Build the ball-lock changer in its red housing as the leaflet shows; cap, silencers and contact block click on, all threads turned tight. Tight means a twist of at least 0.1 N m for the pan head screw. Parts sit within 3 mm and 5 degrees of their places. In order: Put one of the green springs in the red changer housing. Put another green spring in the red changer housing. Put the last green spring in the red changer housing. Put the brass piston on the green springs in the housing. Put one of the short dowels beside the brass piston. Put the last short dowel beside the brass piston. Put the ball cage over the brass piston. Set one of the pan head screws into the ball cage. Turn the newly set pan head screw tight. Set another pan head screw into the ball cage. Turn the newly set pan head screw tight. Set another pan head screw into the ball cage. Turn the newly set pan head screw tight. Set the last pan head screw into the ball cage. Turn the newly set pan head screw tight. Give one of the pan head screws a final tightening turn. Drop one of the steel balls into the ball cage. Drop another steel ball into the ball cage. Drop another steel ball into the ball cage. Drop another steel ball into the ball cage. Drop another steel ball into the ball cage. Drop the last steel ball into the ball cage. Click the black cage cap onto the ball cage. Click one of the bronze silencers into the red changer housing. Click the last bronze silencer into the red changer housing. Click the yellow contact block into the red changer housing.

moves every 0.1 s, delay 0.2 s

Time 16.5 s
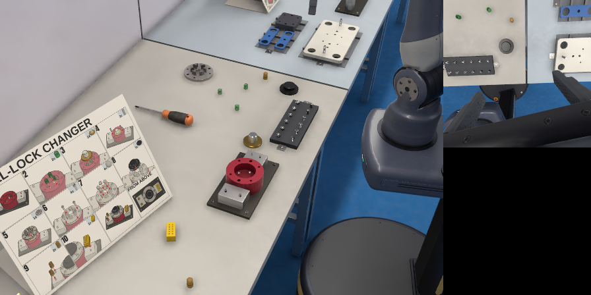C541 R568692630500600501518499598110e619617564

hold
B502504495
B508515484
B515529469
B522541456
B525546449
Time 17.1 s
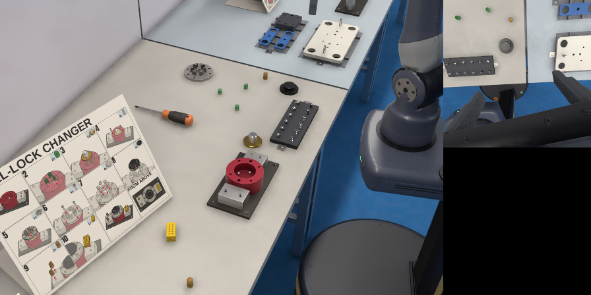C541 R569692629499600501521500598110e618617562

R499500500 B526547448
B524543452
B519535461
B511522476
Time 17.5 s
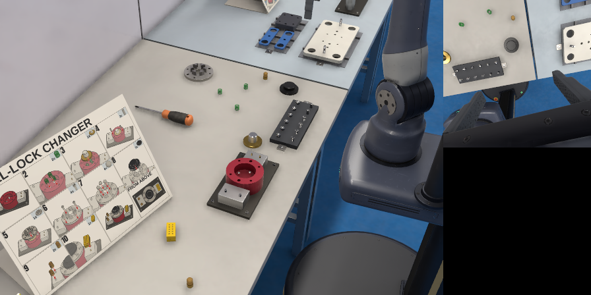C541 R567692622500600501535499593110e606617550

B504508491
hold
hold
hold
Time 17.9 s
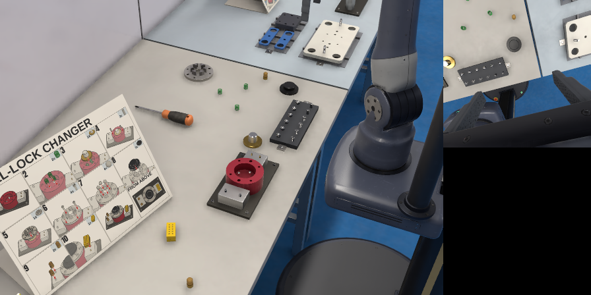C541 R566692620500600501541499591110e599617544

R493509500500500500460
R485520502500500500460
R477531503500500500460
R472537503500500500460
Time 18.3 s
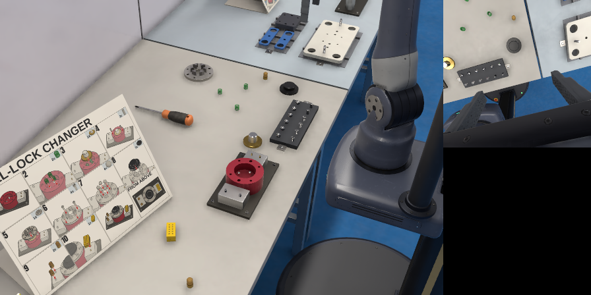C541 R564695620500600501541499591102e599617545

R469540503500500500460
R469540503500500500460
R469541503500500500460
R469541504
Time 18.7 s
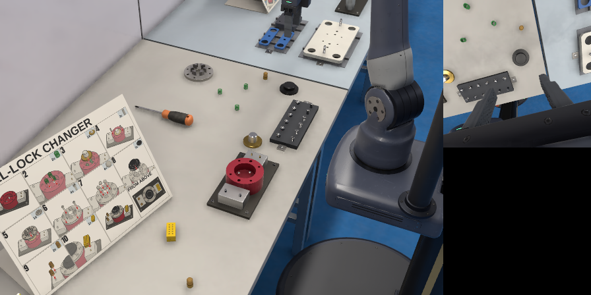C541 R552711622500600501541499591066e592620553

R469541504
R470540503
R470540503500500501500
R470541504
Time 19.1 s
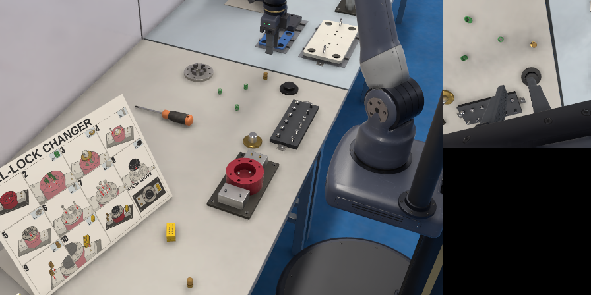C541 R538730623501600500541500591031e581626563

R471542503
R474541502
R482532502
R491523501
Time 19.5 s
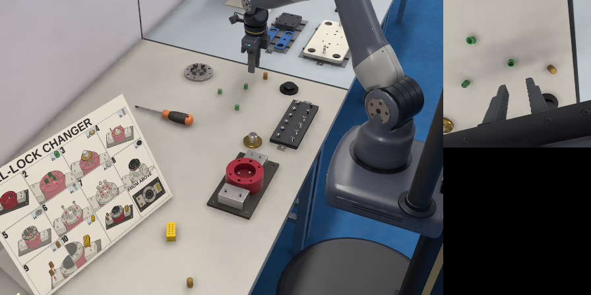C541 R525748625500600500541500591031e569637573

R497512500
hold
hold
R501499499
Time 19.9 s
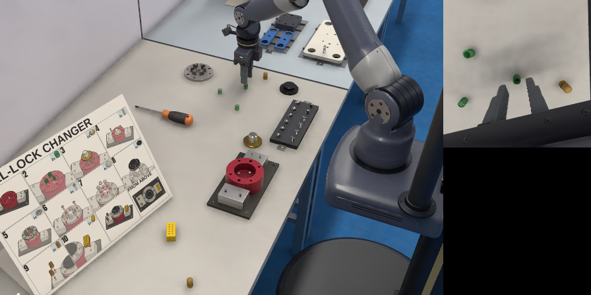C541 R521757626500600500541500591031e563644577

hold
hold
R501499500
hold
hold
R501499500
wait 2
R501508499
R502516499
R502519499
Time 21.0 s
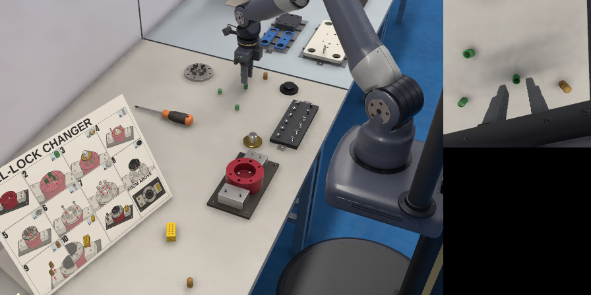C541 R521756626500600500541500591031e563644577

R502517499
R501510499
R501503499
hold
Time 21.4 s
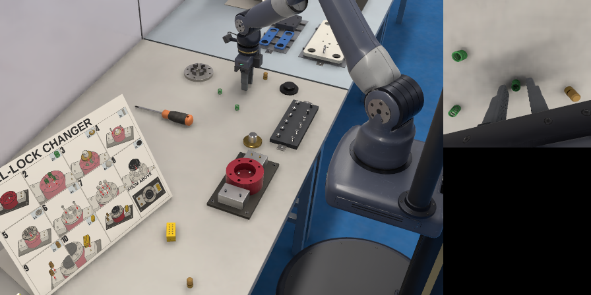C541 R521764626500600500541500591031e561647579

hold
R500501500
R500501500500500500479
hold
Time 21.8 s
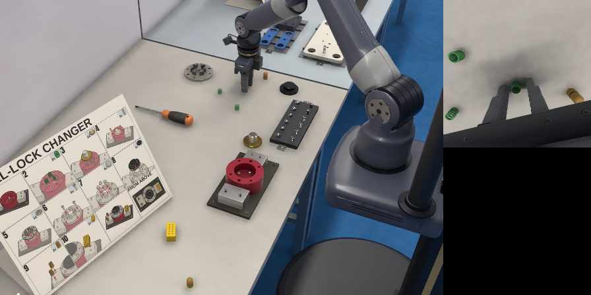C541 R521765625500600500541500591031e561648580

R501501499
hold
hold
hold
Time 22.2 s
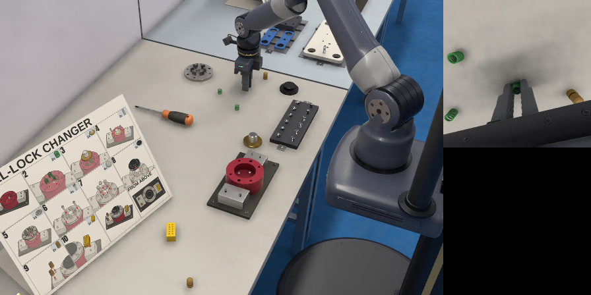C541 R521765626500600500541500591013e561648580

R501493499
R501486499
R500479499
R500477497
R499475484
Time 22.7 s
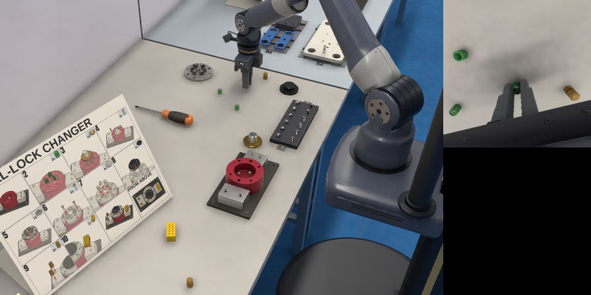C541 R521761625500600500541500591013e562646579

R499476468
R498482455
R497490448
R497494445
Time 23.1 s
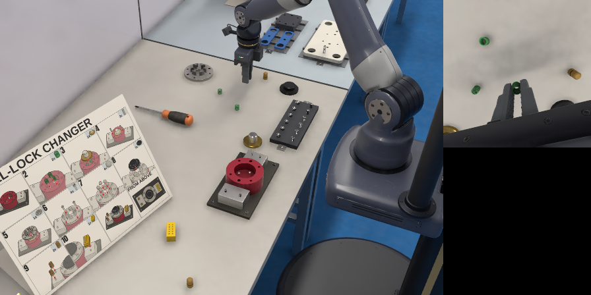C541 R521751616500600501541500591013e565639572

R498495446
R498496446
R497496445
R497496446500500499500
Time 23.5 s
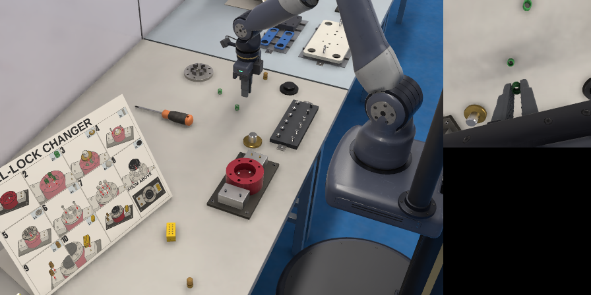C541 R519749593500600501541500591013e566631559

R497496446
R497496447
R497496446
R497496447
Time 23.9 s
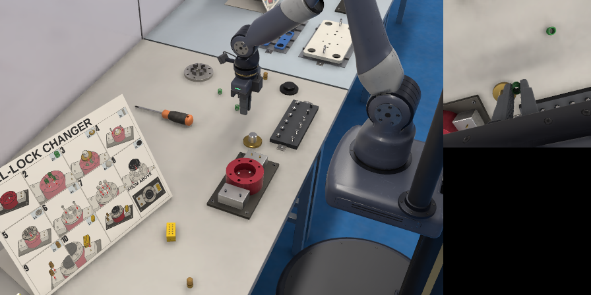C541 R517748569501600501541499591013e567626546

R497496447
R497496446
R497496446
R497498447
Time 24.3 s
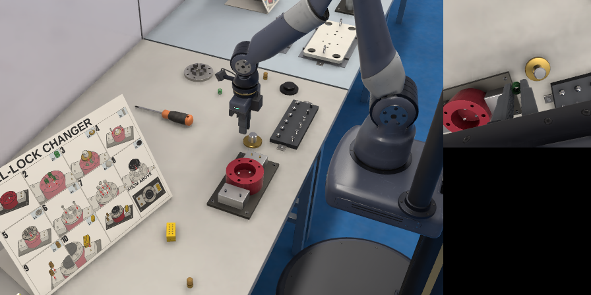C541 R516746545501600501541499591013e569623535

R497500448
R497506454
R498511464
R498511481
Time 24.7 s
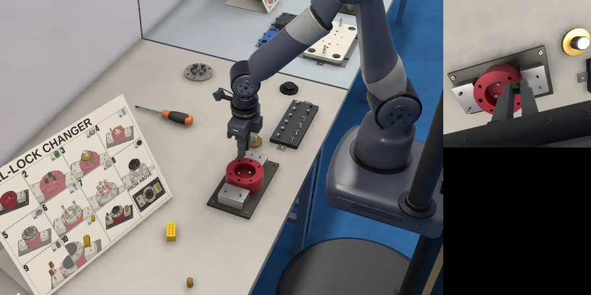C541 R514746522500600501541499591013e569623526

R499506494
hold
R501500501
hold
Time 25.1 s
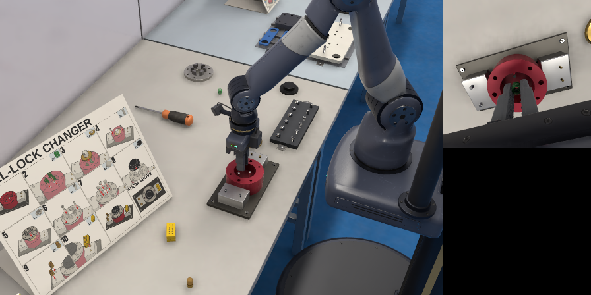C541 R513750515501600500541500591013e565625521

hold
hold
hold
R500500502
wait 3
R500500500
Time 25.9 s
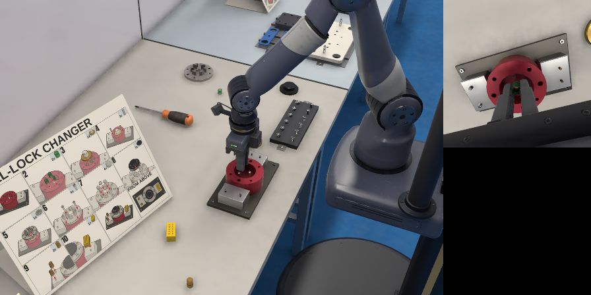C541 R513750515501600500541500591013e565625521

R497500500500500501500
R495501500500501501500
R497502500
R499504500
R501505501
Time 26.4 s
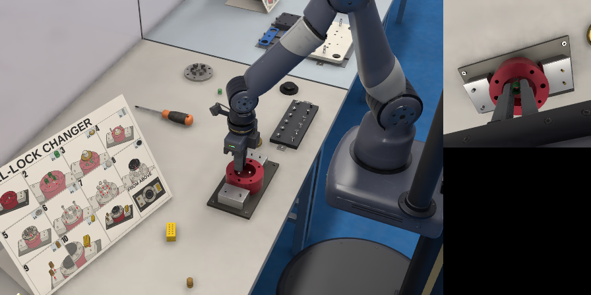C541 R512750515500600500542500591013e564625521

R501505501
R501499501
hold
hold
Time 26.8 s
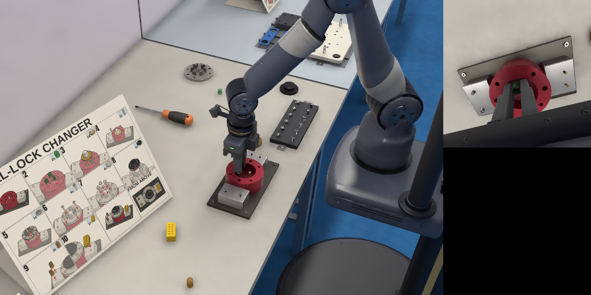C541 R512752515500600500542500591013e563626521

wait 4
R502500501
R502501502
R501501502
R500501502
R499501501
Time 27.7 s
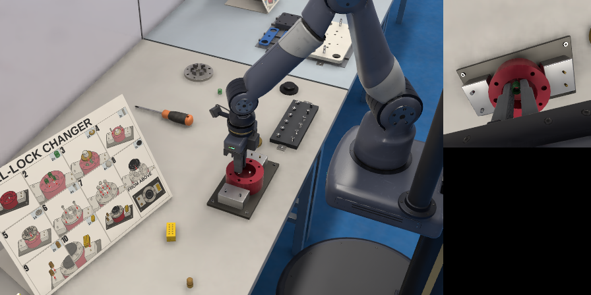C541 R512752515499600500542500591013e563626521

hold
R499501500
R499501499
R500501499
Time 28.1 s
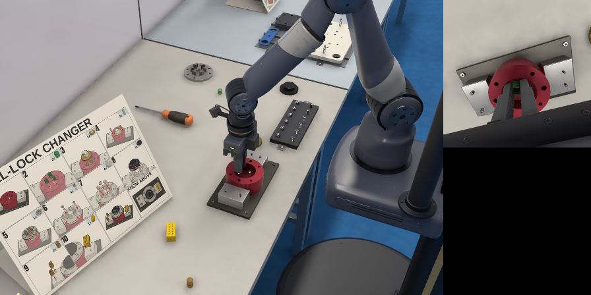C541 R512752515500600500542500591013e563626521

R501501499
R501501500
R500501501
hold
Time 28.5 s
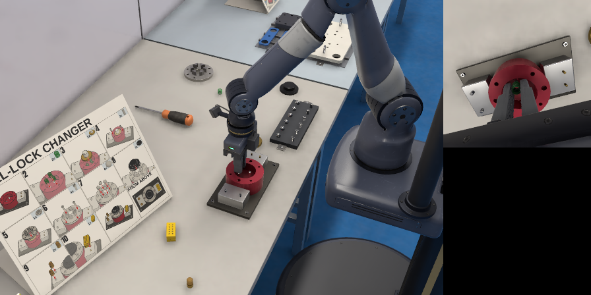C541 R512752515500600500542500591013e563626521

hold
R497497502
R493494504
R490496506
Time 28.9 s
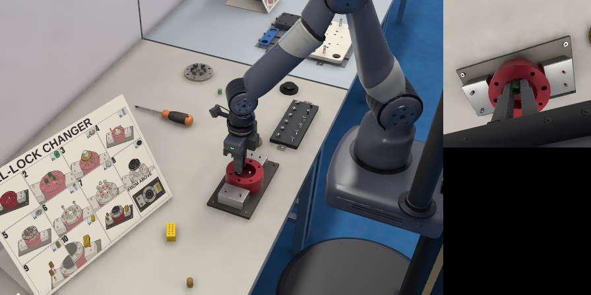C541 R512752515500600500542500591013e563626521

R489500506
R492502504
R497503502500500500510
R500503501500500500508
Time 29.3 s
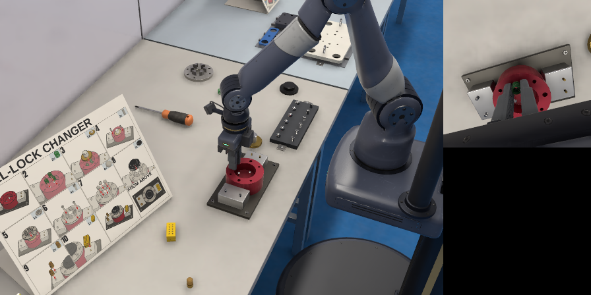C541 R508750517500600500542500591013e561627522

hold
hold
R501499500
R502498500
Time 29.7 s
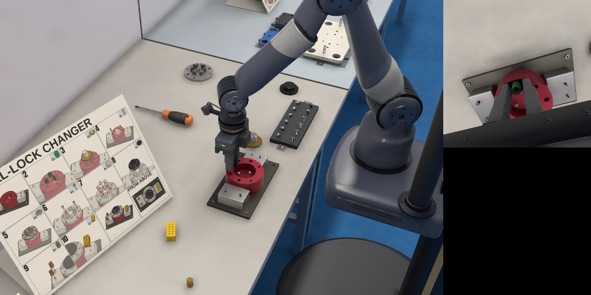C541 R507752517500600500542500591021e560628522

R503496499
R503497500
hold
hold
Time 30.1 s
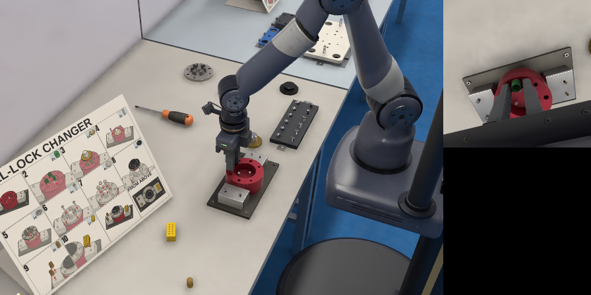C541 R507751517500600500542500591021e561627522

hold
R501499500500500500489
hold
hold
hold
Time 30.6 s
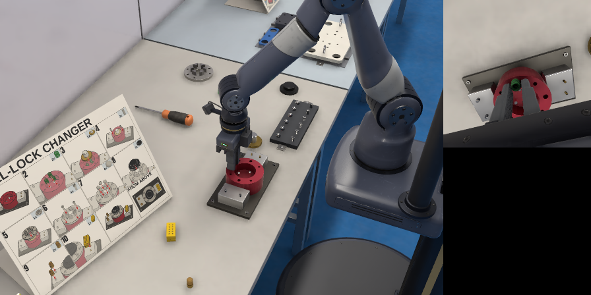C541 R508751517500600500542500591014e561627522

R504498499
R509496497500500501496
R512496495
R512500495
R509503497
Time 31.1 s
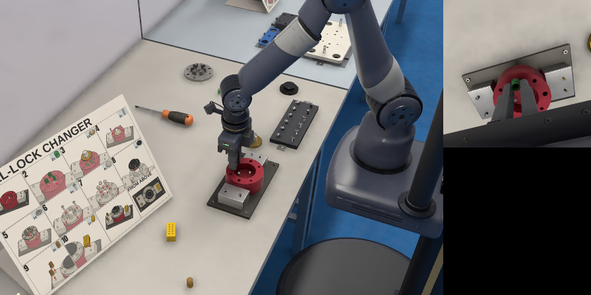C541 R509750516500600500542500591013e563626522

hold
hold
hold
R501500500
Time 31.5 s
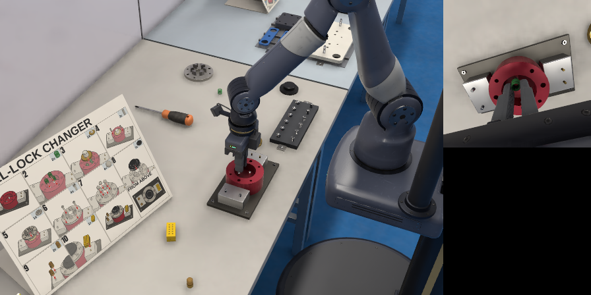C541 R512750515499600500542500591013e564625521

R501501500
R501503500
R501504501
R501505501
R501505501
R500505500
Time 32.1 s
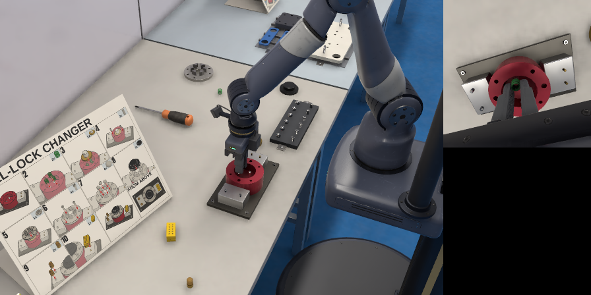C541 R513752514499600500542500591013e564626521

R500504500
R501504501
R501505501
R501505501
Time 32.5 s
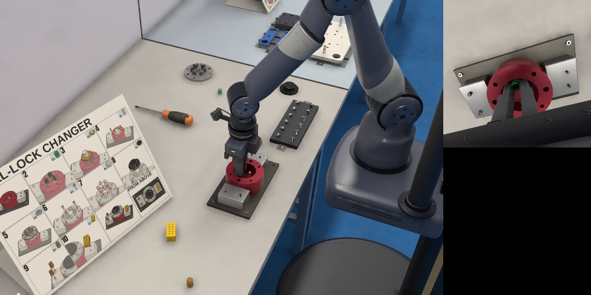C541 R512754514499600500542500591013e562627521

R501505500
R501504500
hold
hold
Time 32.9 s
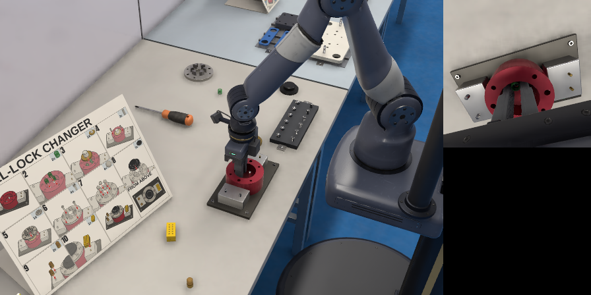C541 R512756514499600500542500591013e560628520

R501499501500500500510
R501499501500500500503
R501498501
R501488501
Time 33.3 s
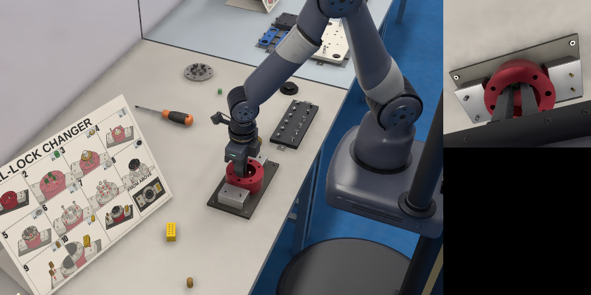C541 R513757514499600500542500591018e560628520

R500478503
R498476517
R496479533500500500514
R494487545500497500500
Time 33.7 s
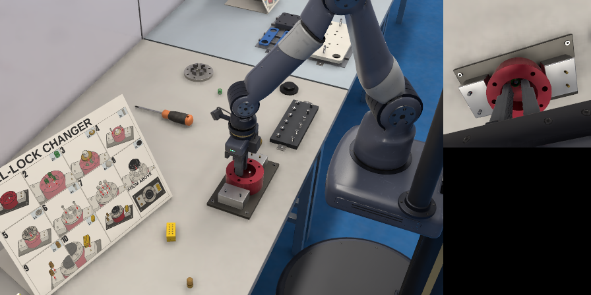C541 R512752515499600500542500591016e563626521

R492496550500495500500
R492501552500495500500
R492503553501496500500
R493503554501496500500
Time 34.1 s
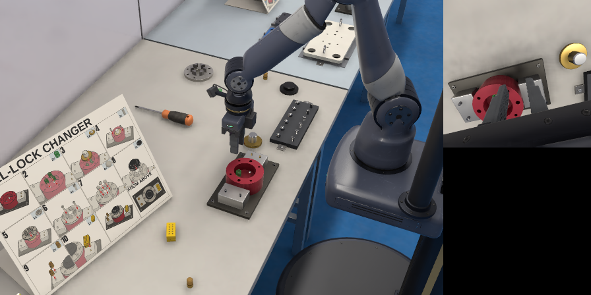C541 R510746532499600500538500592030e566624529

R492503554500496500500
R492502553500496500500
R492503553501496500500
R492503552501496500500
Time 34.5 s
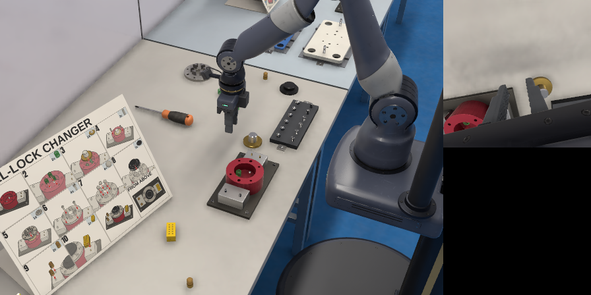C541 R506747556499600500533501595030e562627540

R492502552501496500500
R492502553501496500500
R493503553500496500500
R493503553500496500500
